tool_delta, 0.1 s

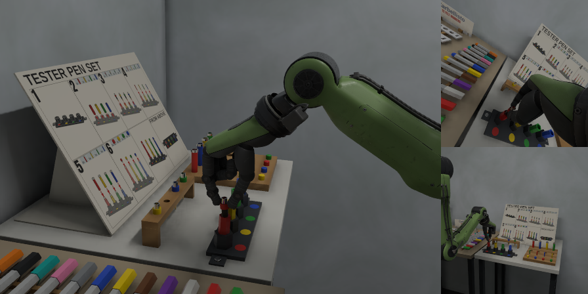R 15 267 558, -3 100 2, -93 -4 36, 2, tips 16 35 124, 17 60 126, 7 45 63, -10 43 55. Camera 1208, 1 31 95, 100 -3 0

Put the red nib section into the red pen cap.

R500500510500500500498t501508498i501492497m500500500r500500500
